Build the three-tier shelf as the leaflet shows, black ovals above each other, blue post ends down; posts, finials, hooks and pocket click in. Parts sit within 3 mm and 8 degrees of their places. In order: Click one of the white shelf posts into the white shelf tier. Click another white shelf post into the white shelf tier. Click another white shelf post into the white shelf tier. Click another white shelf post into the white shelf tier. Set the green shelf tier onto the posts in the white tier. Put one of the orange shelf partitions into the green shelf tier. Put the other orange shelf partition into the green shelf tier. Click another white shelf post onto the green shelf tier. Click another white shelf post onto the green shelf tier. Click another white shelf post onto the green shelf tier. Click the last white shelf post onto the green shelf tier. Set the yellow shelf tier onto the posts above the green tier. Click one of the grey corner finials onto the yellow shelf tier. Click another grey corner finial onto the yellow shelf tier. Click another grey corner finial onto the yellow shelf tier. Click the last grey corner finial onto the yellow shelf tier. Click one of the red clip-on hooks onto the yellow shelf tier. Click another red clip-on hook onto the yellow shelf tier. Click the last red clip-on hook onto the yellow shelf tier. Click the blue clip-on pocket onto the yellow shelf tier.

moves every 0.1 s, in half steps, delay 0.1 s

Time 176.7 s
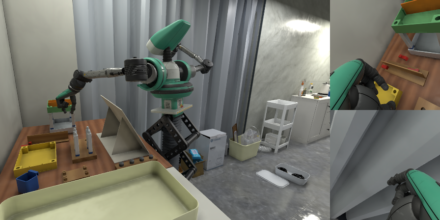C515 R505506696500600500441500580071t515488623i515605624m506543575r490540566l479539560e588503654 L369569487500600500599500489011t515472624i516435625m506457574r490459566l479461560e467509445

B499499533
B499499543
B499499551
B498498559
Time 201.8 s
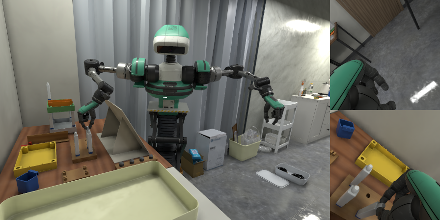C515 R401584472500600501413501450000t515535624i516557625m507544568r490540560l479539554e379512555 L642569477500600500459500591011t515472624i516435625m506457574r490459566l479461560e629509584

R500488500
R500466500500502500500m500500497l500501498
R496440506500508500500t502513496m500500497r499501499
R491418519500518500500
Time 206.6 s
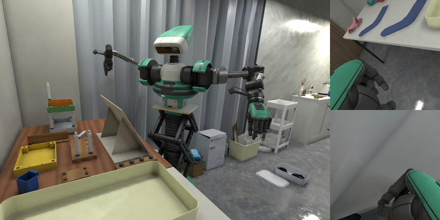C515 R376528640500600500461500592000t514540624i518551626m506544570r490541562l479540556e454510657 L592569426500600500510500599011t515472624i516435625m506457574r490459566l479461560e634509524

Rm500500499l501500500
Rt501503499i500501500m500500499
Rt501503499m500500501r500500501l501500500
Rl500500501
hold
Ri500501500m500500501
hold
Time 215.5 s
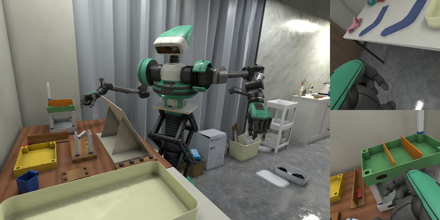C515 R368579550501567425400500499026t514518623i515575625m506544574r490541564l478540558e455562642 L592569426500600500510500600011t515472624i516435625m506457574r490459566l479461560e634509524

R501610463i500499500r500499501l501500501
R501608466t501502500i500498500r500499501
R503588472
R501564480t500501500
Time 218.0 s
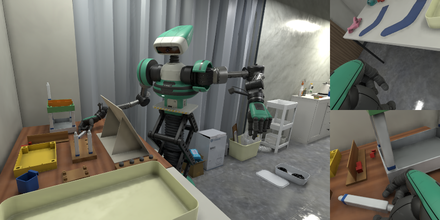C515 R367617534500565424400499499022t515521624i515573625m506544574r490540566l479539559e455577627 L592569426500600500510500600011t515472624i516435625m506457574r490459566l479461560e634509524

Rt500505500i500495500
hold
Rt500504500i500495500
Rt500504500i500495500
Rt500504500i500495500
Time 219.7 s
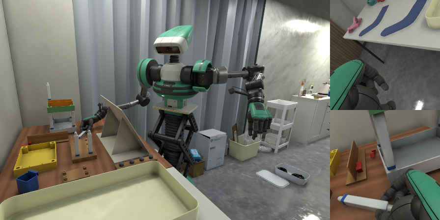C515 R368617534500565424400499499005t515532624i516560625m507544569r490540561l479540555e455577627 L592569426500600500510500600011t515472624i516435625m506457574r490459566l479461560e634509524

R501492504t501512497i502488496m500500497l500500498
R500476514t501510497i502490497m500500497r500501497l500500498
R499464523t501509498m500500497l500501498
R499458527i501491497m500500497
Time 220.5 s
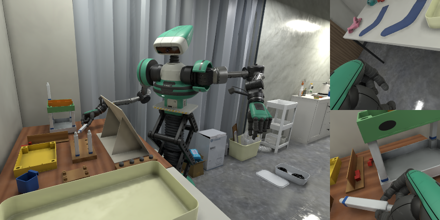C515 R368606541500565424400499499006t515531624i516560625m507545563r490542557l478542551e456572634 L592569426500600500510500600011t515472624i516435625m506457574r490459566l479461560e634509524

hold
hold
hold
R501472502507498500500
R502440503514494500500
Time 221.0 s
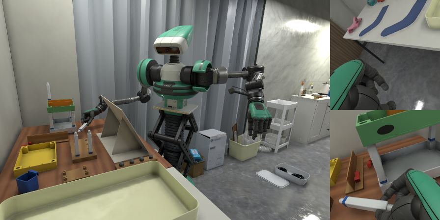C515 R367605542500565424400499499006t515532624i516560626m507545563r490543556l478542551e456571634 L592569426500600500510500600011t515472624i516435625m506457574r490459566l479461560e634510524

R503408508526492502500t501510497i502490497
R504396509533490502500t501512496i502488496
R497392507536488502500t501514496i502486495
R494400502537486504500t502516495i503484494
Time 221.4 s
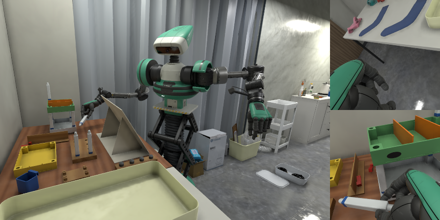C515 R368590543503576435400499494006t515532624i516560626m507545563r490543556l478542551e449566638 L592569426500600500510500600011t515472624i516435625m506457574r490459566l479461560e634510524

R488408496538486506500t502518494i503482493
R486414493538488506500t502520493i503480492
R483420490538488506500
R484424487538488506500t503520493
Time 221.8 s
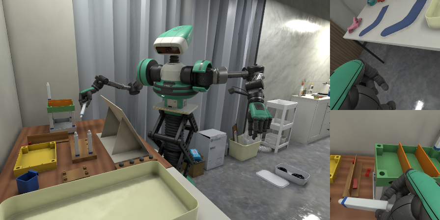C515 R367574544505589454401498486005t515532624i516559625m507545563r490543556l478542551e431554639 L592569426500600500510500600011t515472624i516435625m506457574r490459566l479461560e634510524

R483430485536488507500t502514496i502486495
R484434484537488509500t502512497i502488496l500500499
R484438484536488510500t501509498i501491498
R484440484536488510500
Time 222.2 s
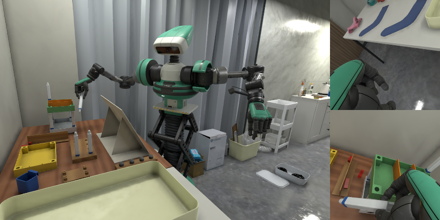C515 R364560543503598479403498477005t515532624i516559625m507545563r490543556l478542551e414541633 L592569426500600500510500600011t515472624i516435625m506457574r490459566l479461560e634510524

R484444484537488511500
R483448482537488511500i502490497
R483450482535486512500
R483452482535486515500
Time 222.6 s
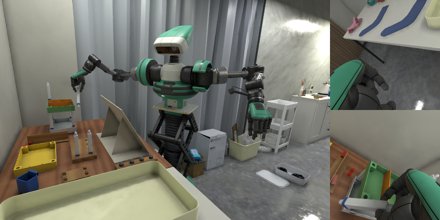C515 R360547540495600507406498467006t515532624i515560626m507545563r490543556l478542550e404527624 L592569426500600500510500600011t515472624i516435625m506457574r490459566l479461560e634510524

R483454482535488515500
R482460481535488515500
R479468480533488516500
R478480479533488516500t502510497i501489496
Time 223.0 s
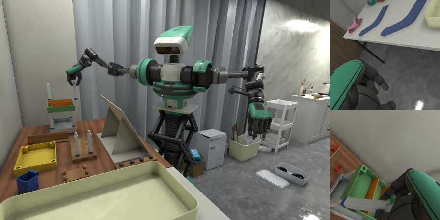C515 R356538537484594530409498458006t515532624i516560626m507545563r490543556l478542550e398515615 L592569426500600500510500600011t515472624i516435625m506457574r490459566l479461560e634510524

R483504482530490516500
R491522487527490515500
R496528493521492513500t501510497i501491497
R499520496514494510500
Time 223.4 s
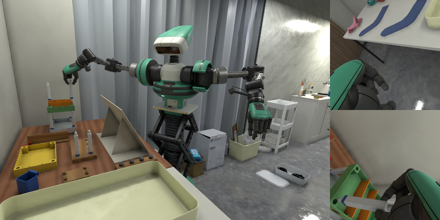C515 R352537534471583548413498451006t516531624i516559626m507545563r490543556l478542550e396509608 L592569426500600500510500600011t515472624i516435625m506457574r490459566l479461560e634510524

R500510500508496504500
hold
hold
hold
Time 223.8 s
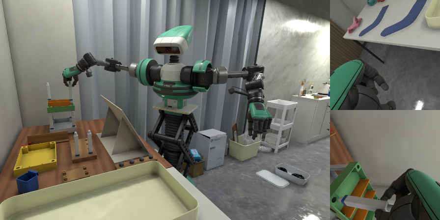C515 R352540534466578552415498448006t516532624i516560626m507545563r490543556l478542550e396508606 L592569426500600500510500600011t515472624i516435625m506457574r490459566l479461560e634510524

R503506501500496500500
R504512499503492501500
R504516499504490499500
R503516501504492499500
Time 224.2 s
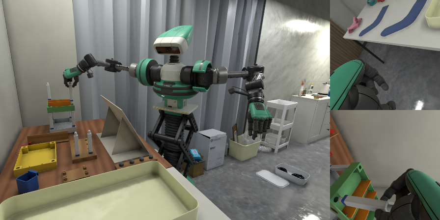C515 R352541534464578552417498445006t516532624i516560626m507545563r490543556l478542550e396509607 L592569426500600500510500600011t515472624i516435625m506457574r490459566l479461560e634510524

R502516499
R500514500
R500514500
R500514500
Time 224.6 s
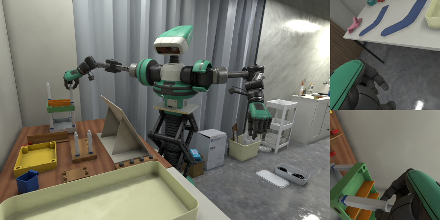C515 R352545534463577552418499443006t516532624i516560626m507545563r490543556l478542550e396510608 L592569426500600500510500600011t515472624i516435625m506457574r490459566l479461560e634510524

hold
R500502500
hold
Rt500509498
hold
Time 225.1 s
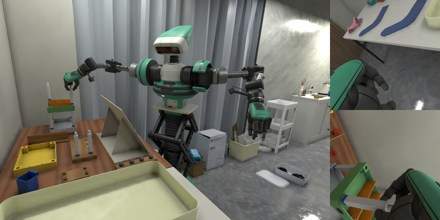C515 R352546534463577552418499443006t516532624i516560626m507545563r490543556l478542550e396510608 L592569426500600500510500600011t515472624i516435625m506457574r490459566l479461560e634510524

R500502500t500514496i502485495r500499501l500500501
R498506501500498500500t501520493i503480492
R498506501t501510497i502490497r499500500
R500504500t500499500i500501500r500501499l500500499
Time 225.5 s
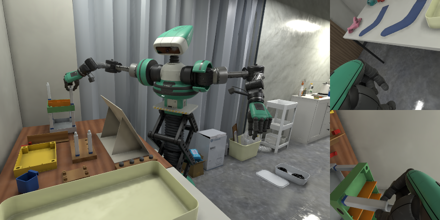C515 R352547534463577552418499442005t515532624i516559626m507545563r490543557l478542551e396511608 L592569426500600500510500600011t515472624i516435625m506457574r490459566l479461560e634510524

Ri500501500
Rt501498500i500502500
Rt501498500i500502500
Rt501497500i500503500
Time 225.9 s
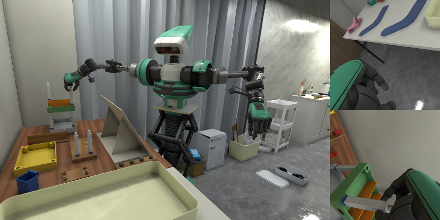C515 R352547534463577552419499442009t515530624i516562626m507545563r490544556l478541550e396511608 L592569426500600500510500600011t515472624i516435625m506457574r490459566l479461560e634510524

Rt500492500i499509500m500498503r500498504l501500501
Ri499510500m500499504r500499504l501498505
Rm500499508r500498507l501498504
Rr500499504l501498506
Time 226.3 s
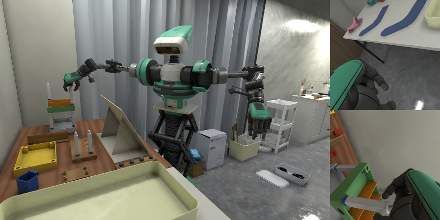C515 R352547534463577552419499442020t515522624i515571626m507544566r490542559l478540553e396511608 L592569426500600500510500600011t515472624i516435625m506457574r490459566l479461560e634510524

Rm500500506r500500503
Rm500500502r500500502l500500504
Rm499500502r500500502l500500502
Rm499500502l500500502
Rr500500502
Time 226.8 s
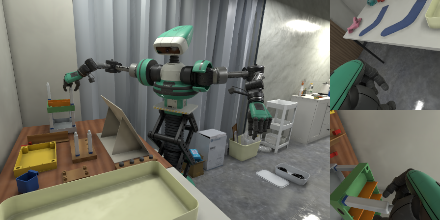C515 R352547534463577552419499442022t515521624i515573626m506543573r490541564l478539559e396511608 L592569426500600500510500600011t515472624i516435625m506457574r490459566l479461560e634510524

Rm500500501r500499501
Rr500499501
R500498500r500499501
R500486500
R499476503
R501472502
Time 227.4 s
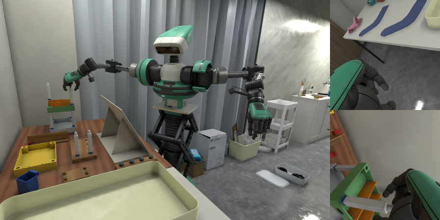C515 R352546534463577552419499442022t515521624i515573626m506543574r490540566l479539559e396511608 L592569426500600500510500600011t515472624i516435625m506457574r490459566l479461560e634510524

R500478500
R500486500
hold
hold
